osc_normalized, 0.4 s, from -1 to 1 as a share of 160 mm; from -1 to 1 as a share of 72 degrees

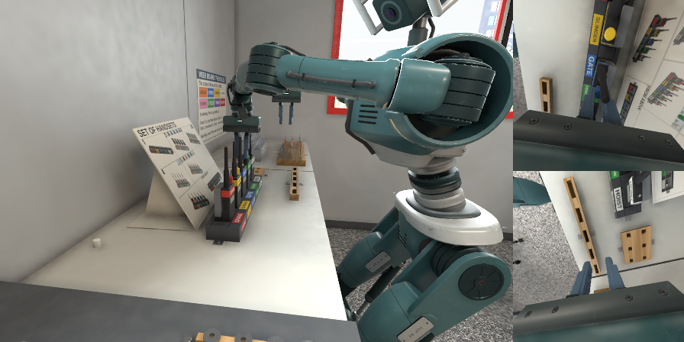R 331 -404 252, 0 0 -100, 100 -2 0, 26. L 454 -132 167, 0 0 -100, 100 -2 0, 14. Base. Camera 288 727 346, 13 -96 -26, -99 -14 2

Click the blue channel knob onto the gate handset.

[0.000, 0.000, 0.000, 0.000, 0.000, 0.000, 0.53, -0.012, 0.003, -0.051, 0.000, 0.000, 0.000, 0.99, 0.000, 0.000, 0.000]
